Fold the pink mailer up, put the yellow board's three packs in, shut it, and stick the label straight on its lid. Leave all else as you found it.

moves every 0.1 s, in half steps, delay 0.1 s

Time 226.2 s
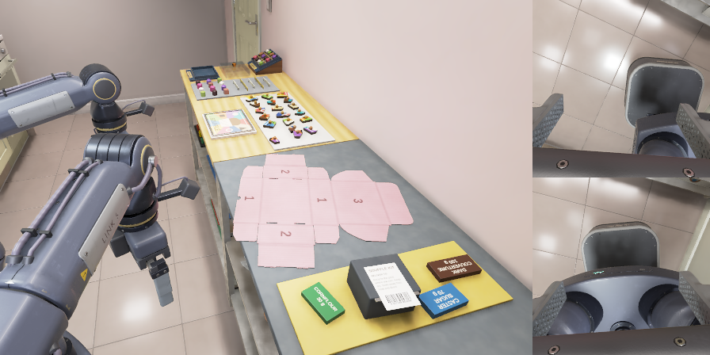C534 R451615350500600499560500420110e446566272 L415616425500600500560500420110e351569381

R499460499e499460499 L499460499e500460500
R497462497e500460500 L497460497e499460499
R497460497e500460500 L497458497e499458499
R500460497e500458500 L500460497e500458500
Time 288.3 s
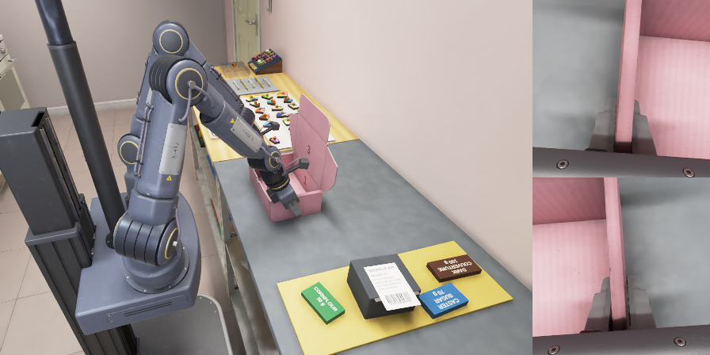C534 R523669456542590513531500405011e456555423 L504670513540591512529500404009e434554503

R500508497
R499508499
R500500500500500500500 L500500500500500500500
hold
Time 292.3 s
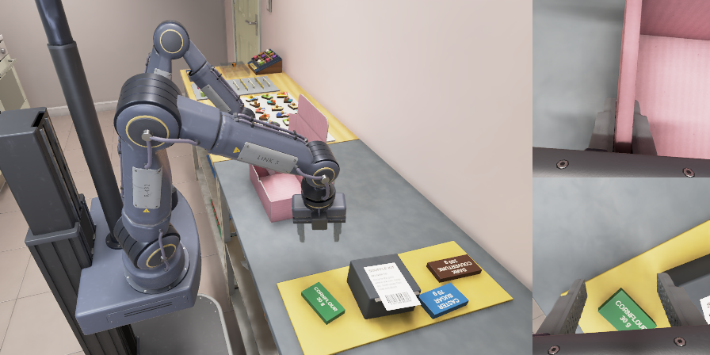C534 R531643398510598514600490498068e456551375 L504670513539591512529500404010e435554503

R518510391478434506500
R516510395481436506500e534510508
R512508423486450505500
R507504448489466502500
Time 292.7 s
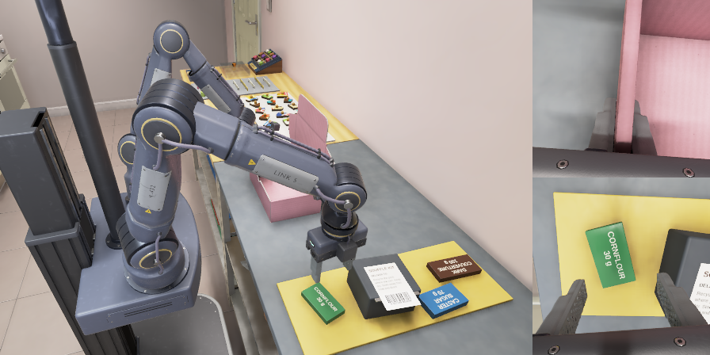C534 R535645375501600504589498545068e463553376 L504670513539591512529500404010e434554503

R503500476494484500500
R500498494
hold
hold
R488532519500500500497
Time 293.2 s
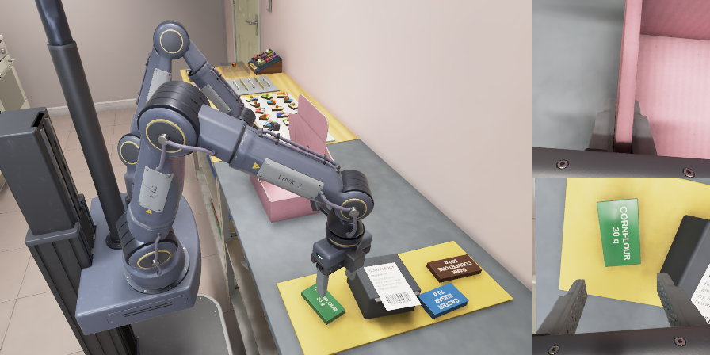C534 R536646371500600501584500554068e465554376 L504670513539591512529500404010e434554503

R478566536
R478582533
R486580520
R491570511
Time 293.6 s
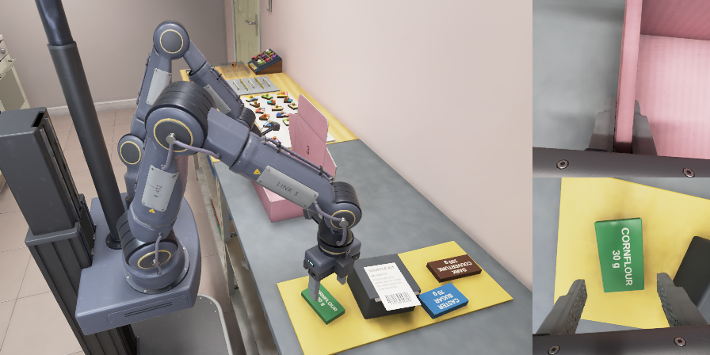C534 R533657376500600500584500555068e468555377 L504670513539591512529500404010e434554503

R496554504
R499534501
R499514501
R499504501
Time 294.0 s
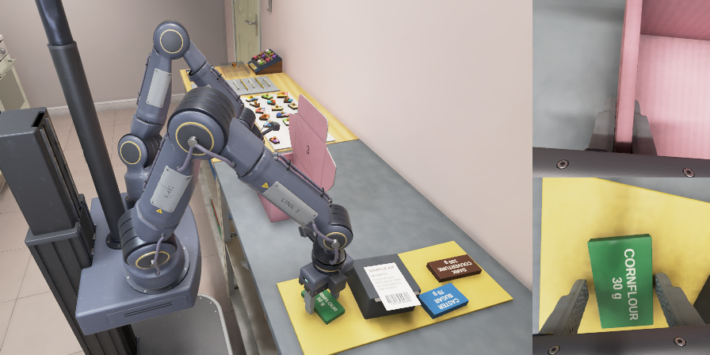C534 R532670377500600501584500554065e474558379 L504670513539591512529500404010e434554503

hold
hold
R499498501500500500497
hold
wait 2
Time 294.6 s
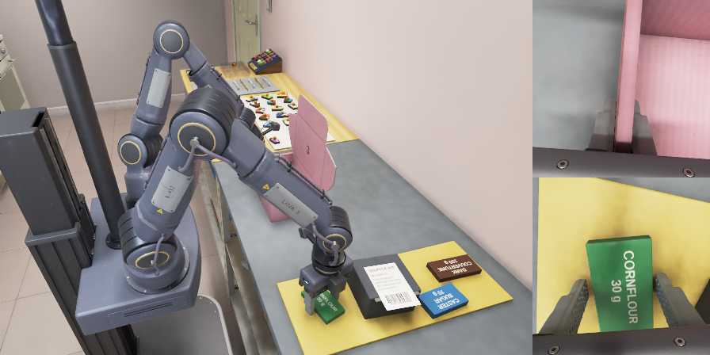C534 R532671377500600501584500554065e475558379 L504670513539591512529500404010e434554503

R499498501500500500497
hold
R500500500500500500497
hold
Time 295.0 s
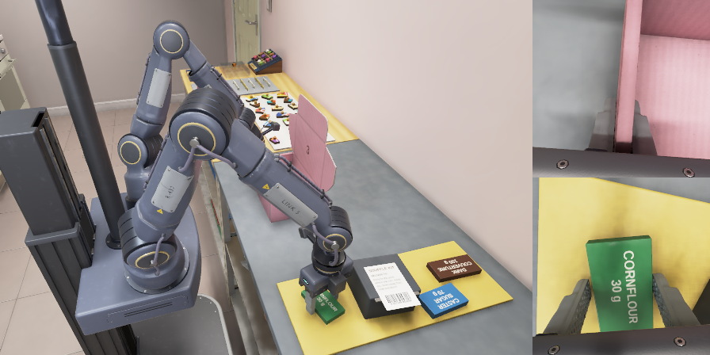C534 R532671377500600501584500554059e475558379 L504670513539591512529500404010e434554503

R499498501499500499497
hold
R499498501500500500497
hold
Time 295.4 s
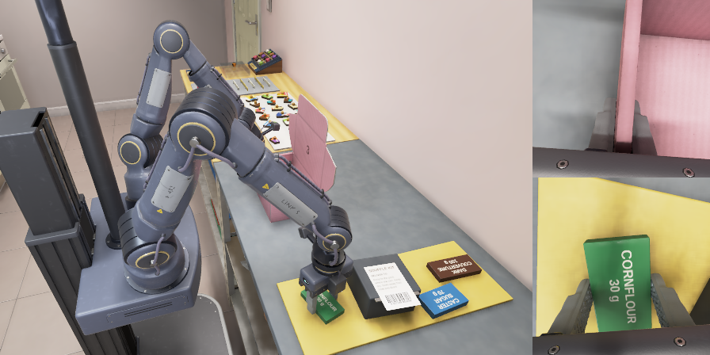C534 R532671377500600500584499554054e475558379 L504670513539591512529500404010e434554503

hold
hold
R499470501
R499438501
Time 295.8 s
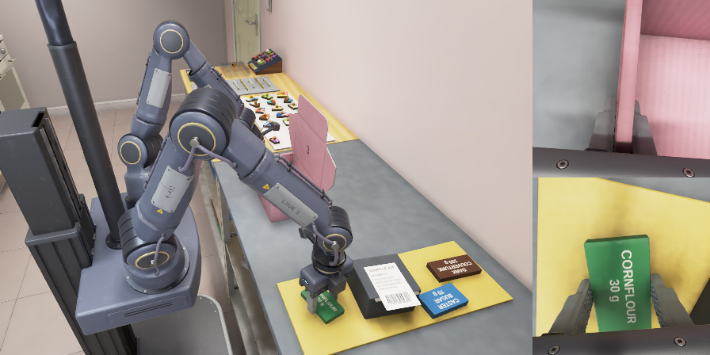C534 R532670377500600501584500554053e475558379 L504670513539591512529500404010e434554503

R497406503
R495386510
R492392539500504500500
R487414573499508501500e462486502
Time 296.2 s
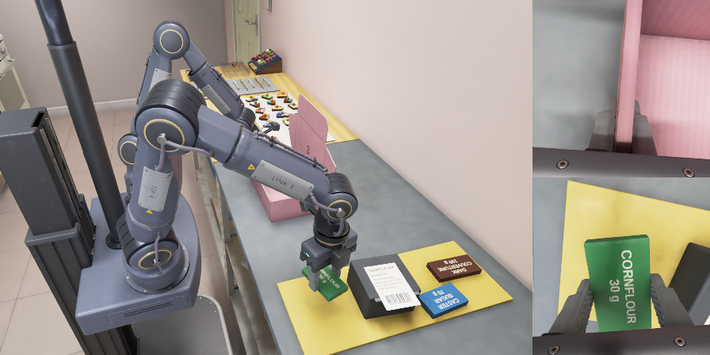C534 R531649379501600501584499554053e464553376 L504670513539591512529500404010e435554503

R484448602499510501500e481490517
R480480619500510500500
R477496628501512501500
R477498628501512501500
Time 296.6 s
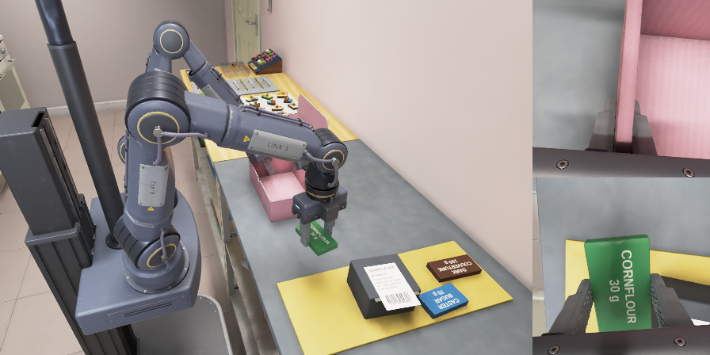C534 R527639401500600500588500547053e458551378 L504670513539591512529500404010e435554503

R477500628500512500500
R477500625500510500500
R477502628503510500500e513502566
R477502625503512500500
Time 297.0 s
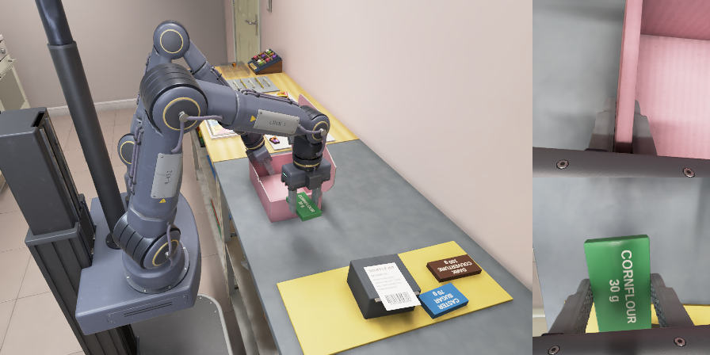C534 R523639429500600500592500540053e461551388 L504670513539591512529500404010e435554503

R475504629500512500500
R476506623500510500500
R474508625501506499500
R476512623501504499500
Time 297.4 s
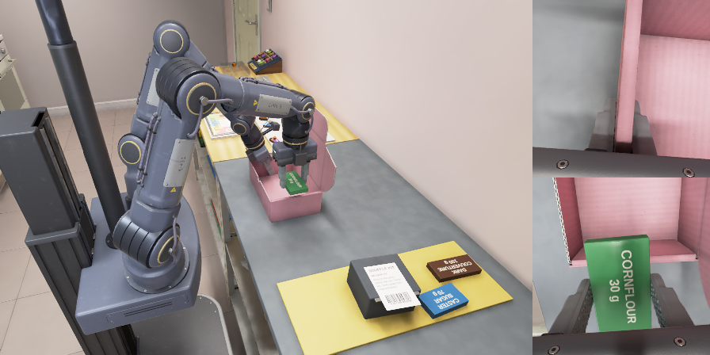C534 R518641457500600500595500532053e464553405 L504670513539591512529500404010e435554503

R478528611
R480550595e508532578
R490572555e512530559
R496586517e518526538
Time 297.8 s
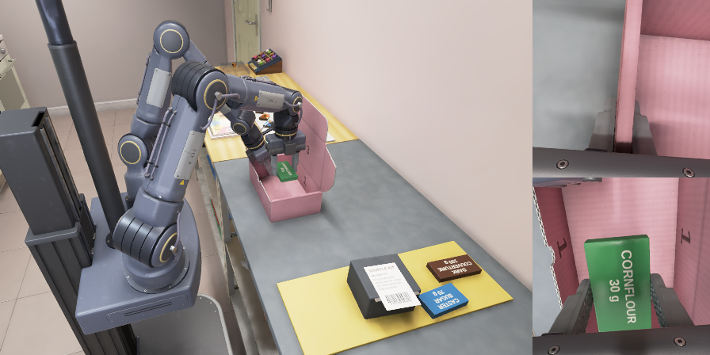C534 R513649479500600500595500531053e466559423 L504670513539591512529500404010e435554503

R500588497e521524527
R500582497e520524525
R499558499
R499536499
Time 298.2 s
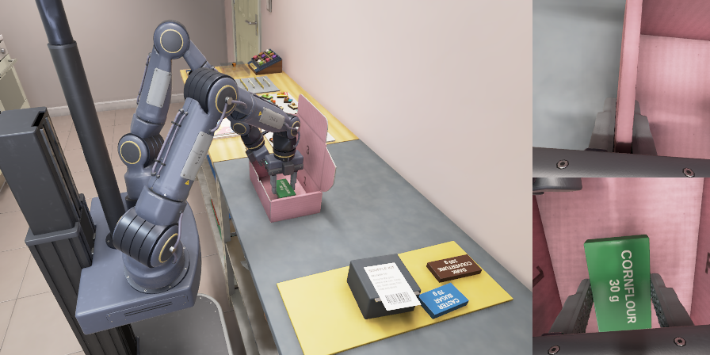C534 R513668480500600500595500531053e470565430 L504670513539591512529500404010e434554503

R499520499
hold
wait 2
R500500500
R500500500500500500516
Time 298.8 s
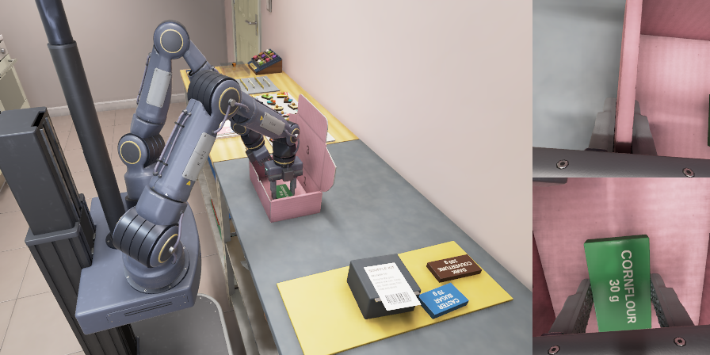C534 R513672480500600500595500531053e472567432 L504670513539591512529500404010e435554503

hold
hold
hold
hold
hold
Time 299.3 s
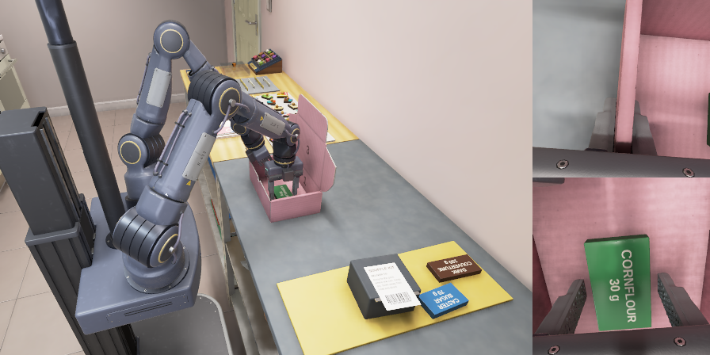C534 R513672480500600500595500531069e472567432 L504670513539591512529500404010e435554503

R499494499
R499464499
R499430499
R499400499
R501386492500504500500
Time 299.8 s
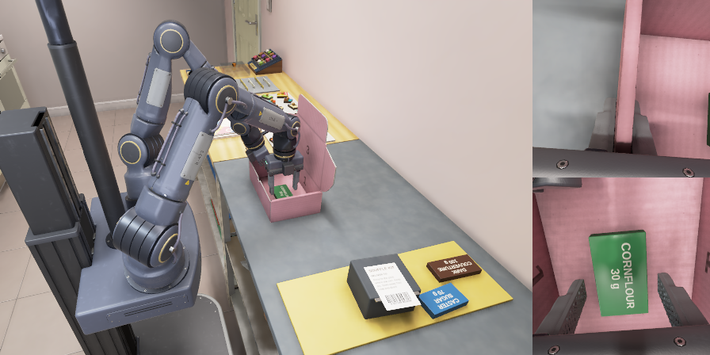C534 R513664480500600500595500531069e470564429 L504670513539591512529500404010e435554503

R506396471504518499500
R510414445507534496500e465462440
R516452424510550494500
R519480416512562492500
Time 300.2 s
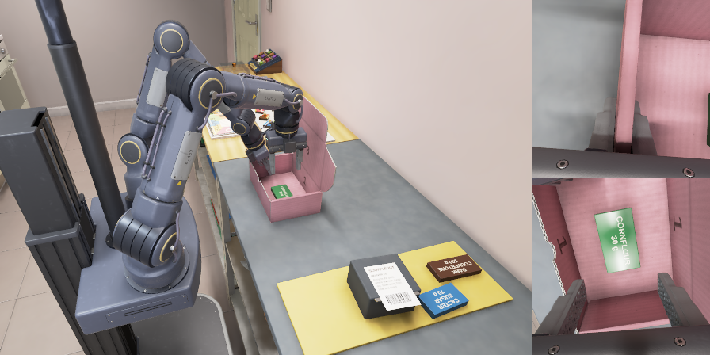C534 R514642473502600503598497518069e464556417 L504670513539591512529500404010e435554503

R519496410512566492500
R519498410513566491521
R519498410513566491500
R519496410512566492500
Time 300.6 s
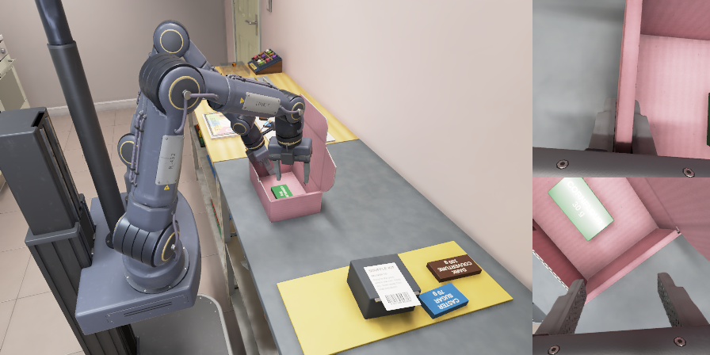C534 R519639454512599510595492469069e457550402 L504670513539591512529500404010e435554503

R517486410512566492500
R514474413513566491500e460492440
R508462418513566491500
R505448421512566492500
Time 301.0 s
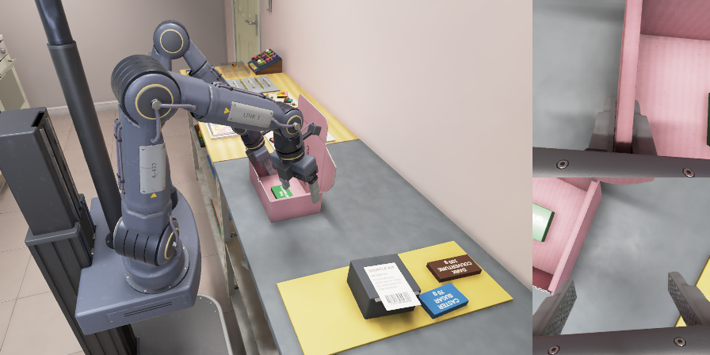C534 R523636434524596511567492426090e449548389 L504670513539591512529500404010e435554503

R503436419512566492500
R501432419512564492500
R500444433509554492500
R501460453506538495500
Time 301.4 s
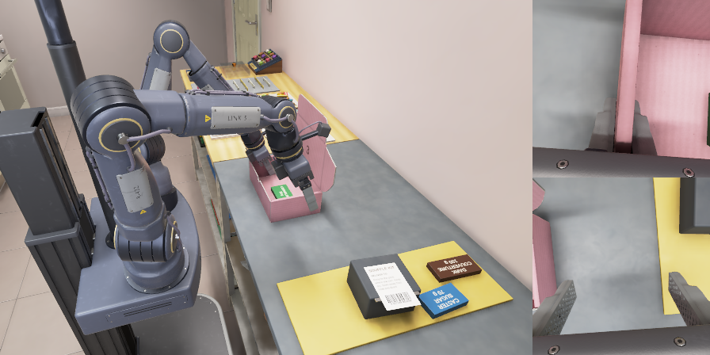C534 R523623417534594506523498403090e443551366 L504670513539591512529500404010e435554503

R500476476503520497500
hold
hold
hold
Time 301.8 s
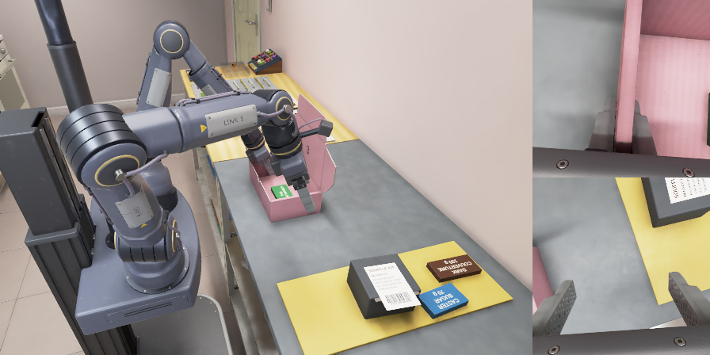C534 R523618410537593503505501400090e444555356 L504670513539591512529500404010e435554503

hold
hold
R498500504
hold
hold
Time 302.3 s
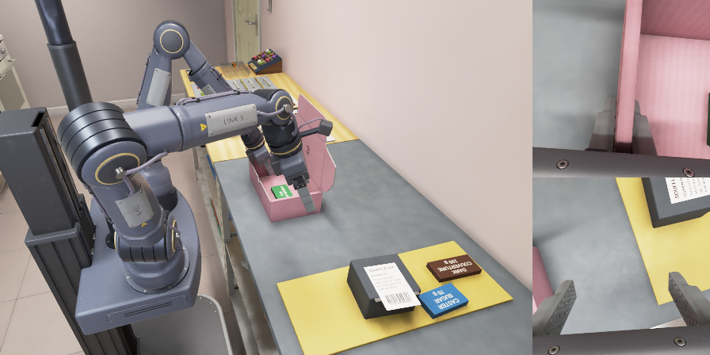C534 R523618410537593502505501400090e444555356 L504670513539591512529500404010e435554503

hold
R548518497499496499500
R597536489500492497500
R619540483500492494500
R617538481499492493481
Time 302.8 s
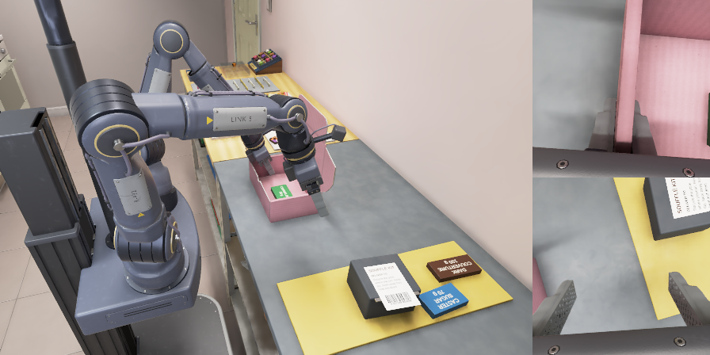C534 R533622409538593504508501400090e444549372 L504670513539591512529500404010e435554503

R622544480499492493500
R620546482502492493500
R620544482502492493500
R620542482500490494500
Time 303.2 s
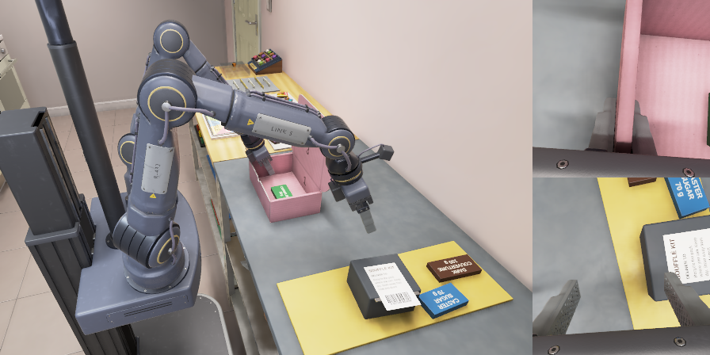C534 R559631405541591506514500401074e462551394 L504670513539591512529500404010e434554503

R619542483500490494500
R620544482502492493500
R619544483502492493500
R611542484500492494500
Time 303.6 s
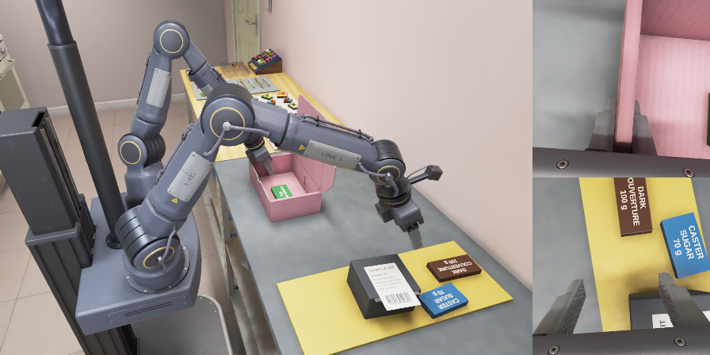C534 R586641402543590509520500402071e486564397 L504670513540591512529500404010e434554503

R576528489502494496500
R531510496
hold
hold
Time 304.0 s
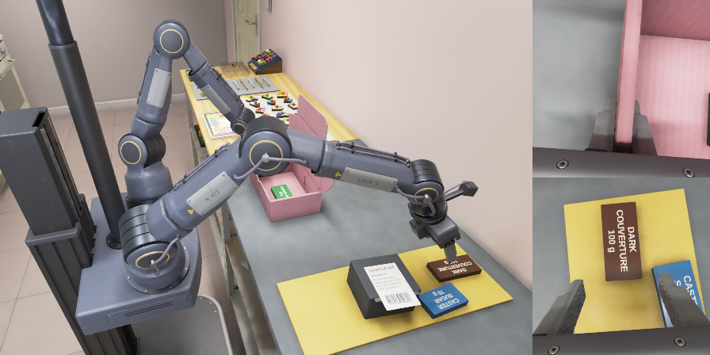C534 R602647399545589512525501403071e499577396 L504670513540591512529500404010e434554503

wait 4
R499498499
hold
R499498501
hold
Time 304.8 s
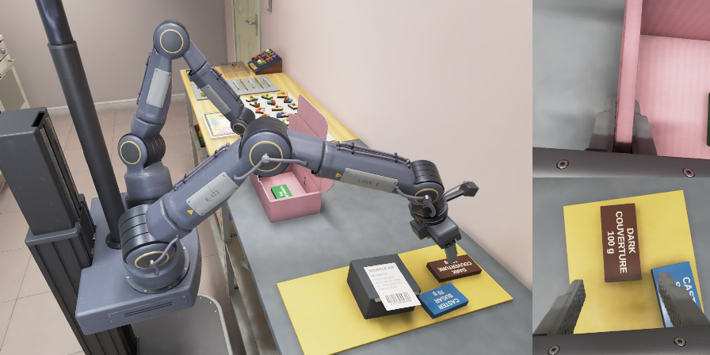C534 R602647399545588512525501403071e500577396 L504670513540591512529500404010e434554503

R501502501500500500497
R521524508
R544550517
R554568519
R549572516
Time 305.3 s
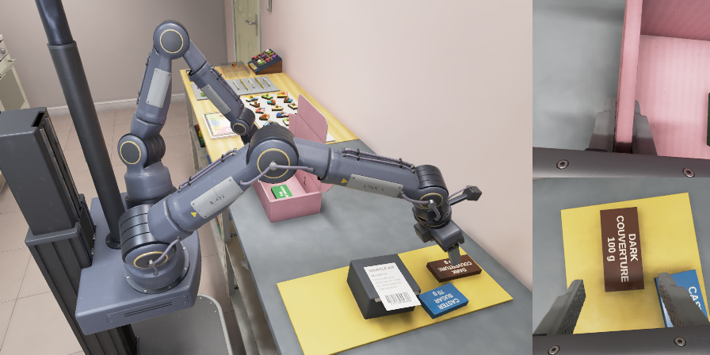C534 R607653400545589512525501403071e505584397 L504670513540591512529500404010e434554503

R536562511500500497497
R526550509
R514532506
R505518503
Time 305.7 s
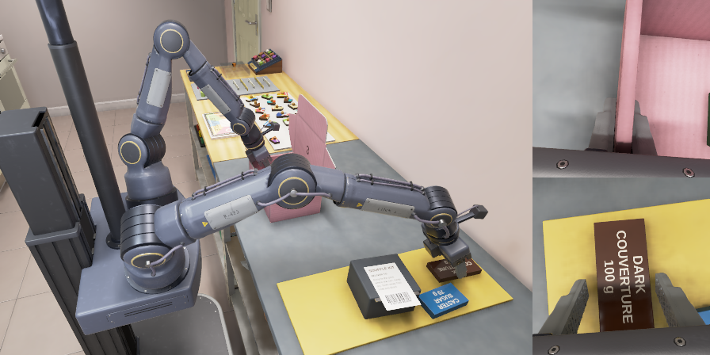C534 R616667403545588512525501403065e513599398 L504670513540591512529500404010e434554503

hold
hold
R499498501500500500497
hold
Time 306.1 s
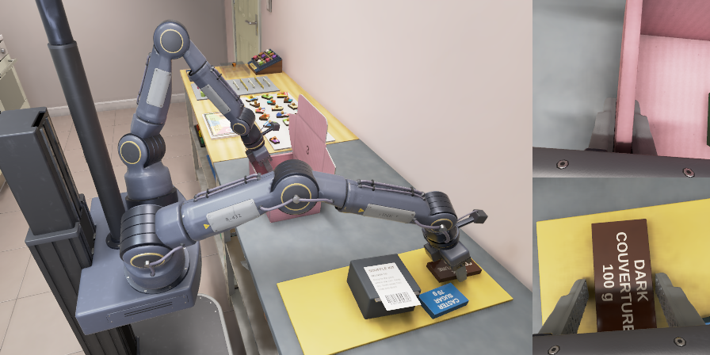C534 R617669403546588512525501403065e514602398 L504670513540591512529500404010e434554503

R499498501
hold
R499498501500500500497
hold
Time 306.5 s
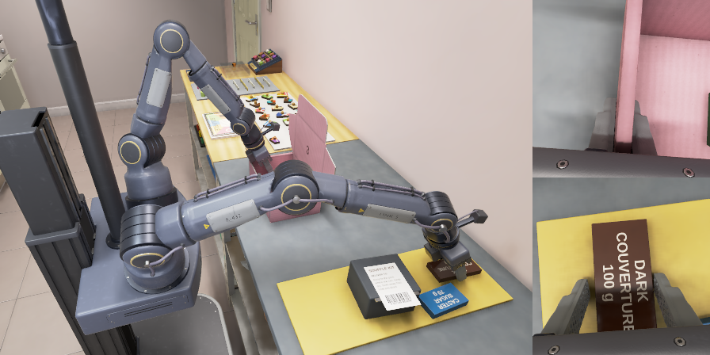C534 R617669403545588512525501403062e514602398 L504670513540591512529500404010e434554503

R499498501500500500497
hold
R499498501499500499497
hold
